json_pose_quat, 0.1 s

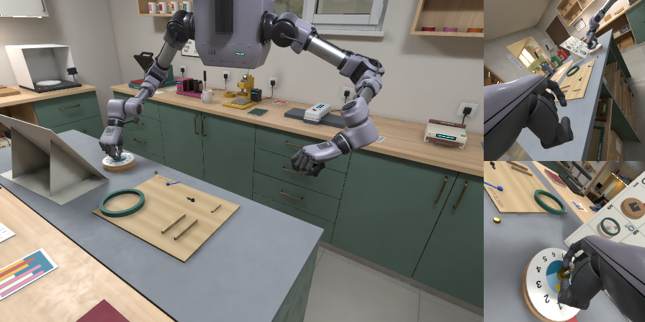R 341 -409 918, 0 1 -100, 97 23 0, 9, tips 12 29 107, 22 62 109, 5 44 63, -12 42 56, -28 39 51. L 380 381 1023, 14 -31 -94, -40 85 -34, 10, tips 15 -29 108, 22 -64 109, 5 -44 74, -11 -40 66, -27 -38 59. Base. Camera 1157 433 1453, -84 -28 -46, -33 94 2
{"right": {"position": [0.341, -0.409, 0.918], "rotation": [0.003, -0.620, -0.785, -0.002], "gripper": 0.009, "thumb": [0.012, 0.029, 0.107], "index": [0.022, 0.062, 0.109], "middle": [0.005, 0.044, 0.063], "ring": [-0.012, 0.042, 0.056], "little": [-0.028, 0.039, 0.051]}, "left": {"position": [0.380, 0.381, 1.023], "rotation": [0.037, -0.213, 0.962, -0.167], "gripper": 0.010, "thumb": [0.015, -0.029, 0.108], "index": [0.022, -0.064, 0.109], "middle": [0.005, -0.044, 0.074], "ring": [-0.011, -0.040, 0.066], "little": [-0.027, -0.038, 0.059]}, "base": [0.000, 0.000, 0.000]}

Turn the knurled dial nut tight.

{"right": {"position": [0.339, -0.411, 0.915], "rotation": [0.003, -0.723, -0.691, -0.001], "gripper": 0.000, "thumb": [0.019, 0.050, 0.098], "index": [0.020, 0.041, 0.095], "middle": [0.005, 0.045, 0.063], "little": [-0.027, 0.040, 0.051]}, "left": {"index": [0.022, -0.063, 0.109], "ring": [-0.011, -0.039, 0.066]}}
